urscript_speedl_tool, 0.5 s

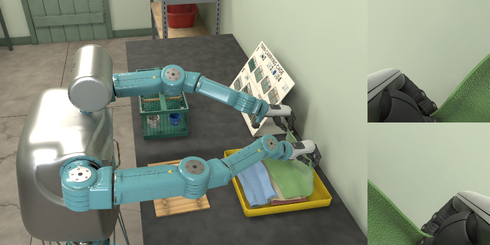R 438 885 941, 51 86 10, 84 -52 17, 0, tips 16 39 125, 22 49 125, 3 48 126. L 404 888 1139, 46 89 6, -88 46 -11, 0, tips 14 -37 125, 22 -49 125, 4 -51 126. Base. Camera 1855, 0 60 80, 100 1 0

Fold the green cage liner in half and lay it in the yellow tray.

speedl(in_tool([-0.002, -0.023, 0.055, -0.04, -0.01, 0.00]), a=5) # right
rq_move(255) # right
set_thumb([0.000, 0.000, 0.000]) # right
set_index([0.000, 0.000, 0.000]) # right
set_middle([0.000, 0.000, 0.000]) # right
speedl(in_tool([-0.001, 0.027, 0.053, 0.02, 0.01, 0.00]), a=5) # left
rq_move(255) # left
set_thumb([0.000, 0.000, 0.000]) # left
set_index([0.000, 0.000, 0.000]) # left
set_middle([0.000, 0.000, 0.000]) # left
set_base([0.000, 0.000, 0.000])
